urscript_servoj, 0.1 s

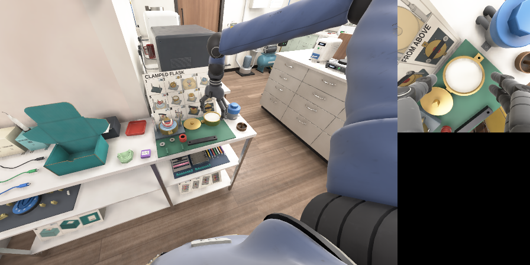R joints 124 41 -129 108 -67 18 -68, 746 -292 75, 0 0 -100, -76 -65 0, 118, tips 0 -71 177, 15 69 178, -15 69 178. Torso joints 601. Camera 135 -29 560, 68 -19 -71, -28 -96 0
servoj([2.1620, 0.7119, -2.2561, 1.8860, -1.1781, 0.3221, -1.1862])
rq_move(58)
set_thumb([0.000, -0.071, 0.177])
set_index([0.015, 0.069, 0.178])
set_middle([-0.015, 0.069, 0.178])
set_torso([0.601])

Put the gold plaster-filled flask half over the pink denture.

servoj([2.1426, 0.7118, -2.2573, 1.8852, -1.1683, 0.3050, -1.1836])
rq_move(57)
set_thumb([0.000, -0.071, 0.176])
set_index([0.015, 0.070, 0.178])
set_middle([-0.015, 0.070, 0.178])
